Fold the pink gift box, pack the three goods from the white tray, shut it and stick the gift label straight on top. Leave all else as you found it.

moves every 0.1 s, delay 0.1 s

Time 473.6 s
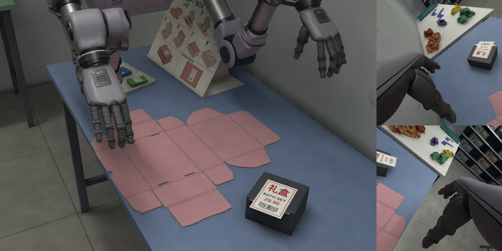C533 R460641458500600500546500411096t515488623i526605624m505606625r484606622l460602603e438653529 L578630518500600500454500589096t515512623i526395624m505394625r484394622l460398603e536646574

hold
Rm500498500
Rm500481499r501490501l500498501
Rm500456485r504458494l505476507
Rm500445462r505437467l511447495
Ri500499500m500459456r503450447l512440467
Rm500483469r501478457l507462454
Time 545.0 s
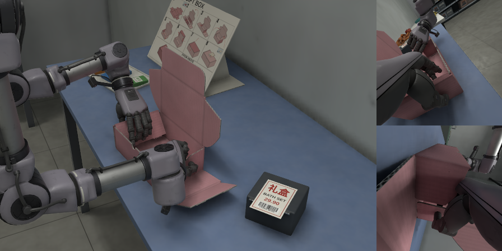C533 R500691495563542565434485574000t517534610i521547608m505546563r488543556l472540551e421645407 L454694529497599484444512582049t515480623i525406628m505425625r486416622l464416610e382643509

L498503502499501505500i500497499m500501500r500501500
L498502502498500504500l500501500
L498501501497500503500t500499500m500502500r500501500
L498501501495500501500
L497501502493500498500t500499500r500501500
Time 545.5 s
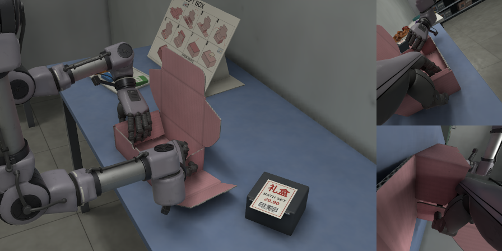C533 R500691495563542565434485574000t517534610i521547608m505546563r488543556l472540551e421645408 L454695530490598481444511582046t515477624i525408628m505424625r486417622l464417610e385642511

L496501502491500496500t500499500l500501500
L496501503491500494500t500498500i500497499m500503500
L496502503491500494500t500497499i500498498m500504499
L496502502493500496500t500496499i500498499
Lt500495499i500500499m500505499r500501500
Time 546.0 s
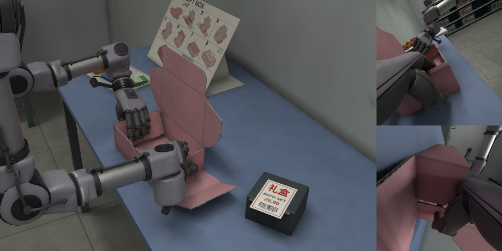C533 R500691494563542565434485574000t517534610i521547608m505546563r488543556l472540551e421645407 L453695531498594466446528579044t516474623i525408628m505424626r486418622l465418610e381642520

Lt500495500i500502500m500506499r500502500l500501500
L498500500t500494499i500503500m500507499l500502500
R498501499500500500500 L498500499t500494499i500504500m500507499r500502500
Lt501494498i500505499m500507498r500503500l501503500
R499501500 Lt501494498i500505499m500507498r500503500
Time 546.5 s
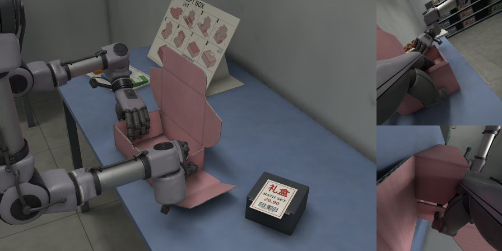C533 R500691494562544564435484574000t517534610i521547608m505546563r488543556l472540551e421645408 L453695531498594465446529579033t516467622i524411627m505428625r486420622l465420610e381642521

L501500500t501492498i500504500m500507499r500503500l501503500
Lt501490498i500504500m500507499r500503500l501503500
Lt501489497i500505500m500507499r500503500
R500503500 Lt501488496i500505499m500507498r500503500l501503500
R499507499502499497500 Lt501486495i500506499m500509498r500504500l501504500
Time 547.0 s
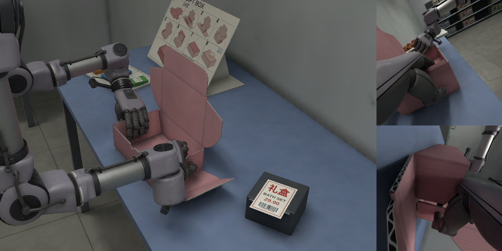C533 R500691494563542565434484573000t517534610i521547608m505546563r488543556l472540551e421645407 L452695531498594465446529579024t516464622i524419626m505432625r487425622l466424610e381642521

R498511498503499495500 L502499499t501483495i500506499m500510498r500505500l500501500
R499512498 Lt501482494i500506499m500511497
R498512498501499496500 L502500499t501480493i500505499m500511497r500504500l500501500
Lt501478491i500505499m500513496r500504500l500501500
Lt502477491i500504499m500513496l500501500
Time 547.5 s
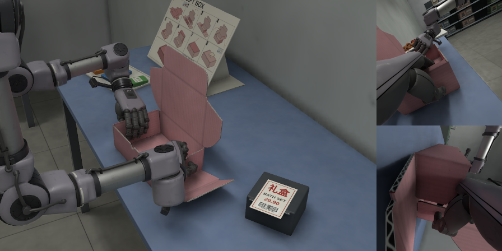C533 R500691494563541566434484573000t517535610i521547608m505546563r488543556l472540551e422645407 L452695531498594465446528579016t516462622i523428625m505435626r487431622l466426609e381642521

Lt502476490i500504500m500513496r500502500l500501500
Lt502476489i500503500m500513495
L502499498499499499500t502475488m500514494
Lm500513495l500502500
Lt501488496m500506498l500501500
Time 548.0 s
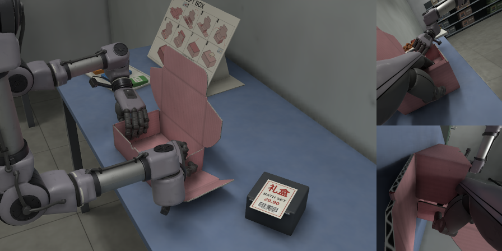C533 R500691494563542566434484573000t517535610i521547608m505546563r488543556l472540551e421645407 L452695531498594465446528580012t516461622i522432624m505436627r487434622l466427609e381642521

Lt500501500i500499500m500500501l500499500
Lm500499500r500499500
Lt500500499i500498500l500498500
L501500498t500499499i500498500m500500499r500498500
Li500497500m500500499r500498500l500498500
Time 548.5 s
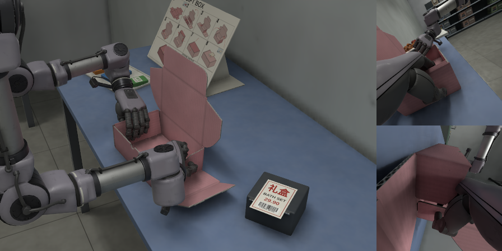C533 R500691494563542565434484574000t517535610i521547608m505546563r488543556l472540551e421645407 L453695531498593465446529579019t517466623i522431624m505433628r487432622l466426609e381642521

Lt499503500i501494501m500496499r500495500l499495500
Lt498509501i501493501m500493498r499494500l499495500
Lt498512501m500494498
Lt499510500i500498500m500497497l500500499
Lt500504500m500500498l500502500
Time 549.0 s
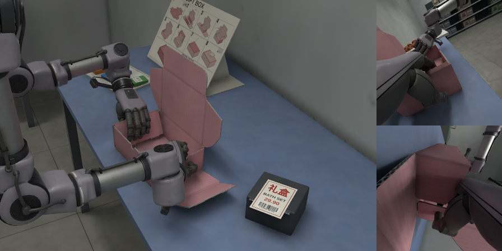C533 R500691494563542565434484574000t516535610i521547608m505546563r488543556l472540551e421645407 L453695531499593464446529579038t515476624i523423625m505424626r487425622l465420609e381642521

Li500502500m500502498
Lm500503499r500501500l500502500
Li500503500m500503500l501503500
Lm500504500r500502500
Ll501503500
Lm500504500
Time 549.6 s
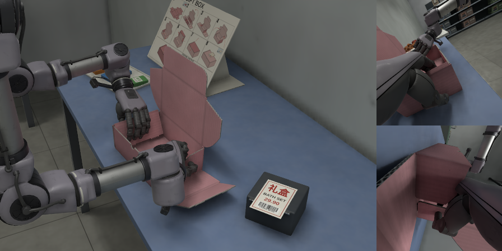C533 R500691494563542565434485574000t516535610i521547608m505546563r488543556l472540551e421645407 L453695531499593464446529579038t515478624i523426625m505426624r487425622l466425609e381642521

Ll500502500
Lm500504500
Li500501500m500504500
L499503498505500501500i500502500m500504500r500499500
L501508496513499502500r500500499
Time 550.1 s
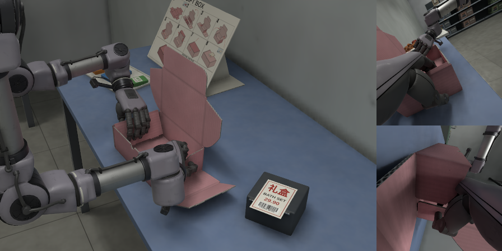C533 R500691494563542565434485574000t516535610i521547608m505546563r488543556l472540551e421645407 L453695531499594465446529579036t515478624i523427625m505428625r487426622l466427609e381642521

L503510493518499503500m500503500r500501500
L503511492519499503500r500502500
L502508494514499502500m500501500
hold
Lm500499500
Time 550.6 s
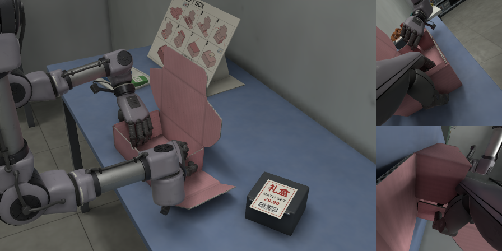C533 R500691494563542565434485574000t516535610i521547608m505546563r488543556l472540551e421645407 L455699529495600492444504583034t515478624i523428625m505430625r487428622l466427609e384642507

hold
hold
hold
Lm500499500
L498500499
hold
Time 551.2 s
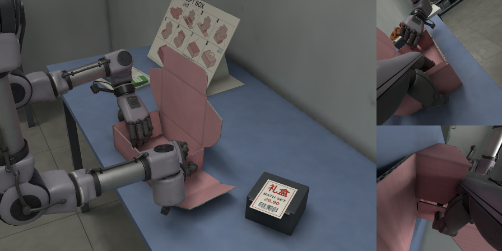C533 R500691494563542565434484574000t516535610i521547608m505546563r488543556l472540551e421645407 L455699529495600492444504583036t515478624i523427625m505428626r487428622l466427609e384642506

hold
Li500500501m500501499
Lt500497500i500499500m500504500r500504500l501504500
L497501500t500496500m500505500r500505500l501505500
Lt500496500m500499500r500505500l501505500
L497501501t500496499i500503499m500501499r500501500l501503500
L496501503495500497500t501485496i499510498m500505498r500503499
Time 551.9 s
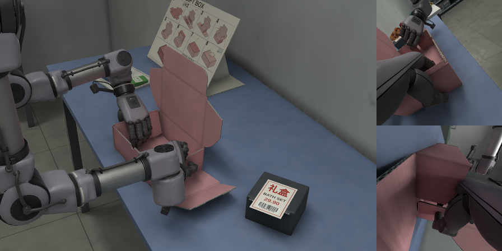C533 R500691494563542565434484574000t516535610i521547608m505546563r488543556l472540551e421645407 L455699529495600492444504583032t515475624i523426625m505430625r487431622l468432609e384642506

L495501504489500493500t502479494i499513498m500507498r500504499
L494502506486500491500t501484496i499508499m500505499
L495502504487500491500t501486496i500506499m500505499
L496501502492499494500t502487496i500507498r500503499
L497500502t502484494i499509497m500506498l500502500
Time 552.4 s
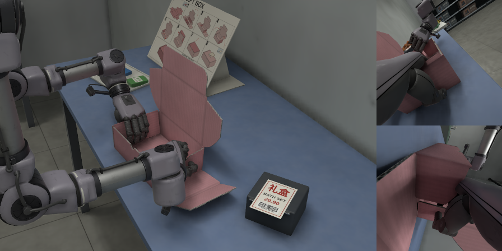C533 R500691494563542566434484573000t516535610i521547608m505546563r488543556l472540551e421645407 L453700531507596474446526580018t515467623i522434625m505434625r487434621l468432609e378643516

Lt502480492i499510496r500503499l500502500
Lt502479492i499510497
Lt502476490i499513496m500509497l500502500
Li499513496r500502500
Lt502476490i499513496m500509497
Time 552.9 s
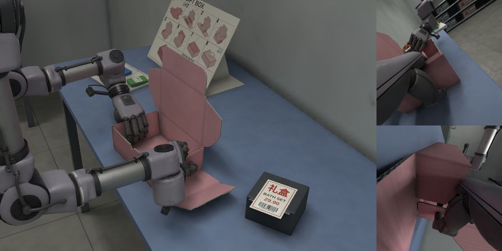C533 R500691494563542565434485574000t516535610i521547608m505546563r488543556l472540551e421645408 L453700531507596474447525581014t515466622i522437624m505437624r488436621l468433609e378643517

Lr500502500l500502500
Lr500502500
Lt502479492i499510497m500506498l500502500
L500498500501498501500t501491497i500504499m500502499r500501500l500501500
L501498498506497503500t500501500i500499500m500499500r500499500l500499500
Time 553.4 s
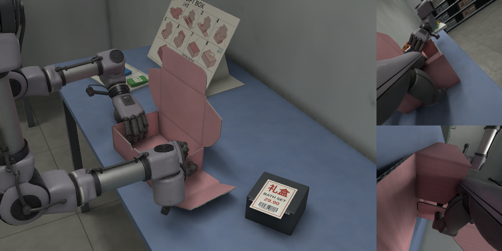C533 R500691494563542565434485574000t516535610i521547608m505546563r488543556l472540551e421645408 L453700531506597475447525581013t515466622i522437624m505438625r488437621l468434609e378643517

L502498496510497504500
L502499494511497505500i500499500m500499500r500498500l500498500
L502499494512498506500t500499500l500498500
L502499494512498507500t500499499i500498500m500498500r500497500l499497500
L502499495508499505500t500501499i500495500m500496500r500496500l499496500
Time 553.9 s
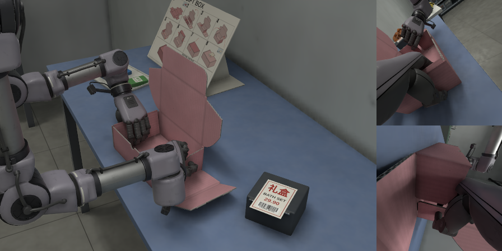C533 R500691494563542566434485573000t516535610i521547608m505546563r488543556l472540551e422645407 L454699530497600494442503582021t515472624i522435624m505435625r488435621l468432609e382643506

Lm500495500
Lt500497498i500498500
Li500501500m500497500
Lt500496499
Lt500503501i500497501m500499501r500501500l500502500
L498500499t500504502m500502501r500504500l501505500
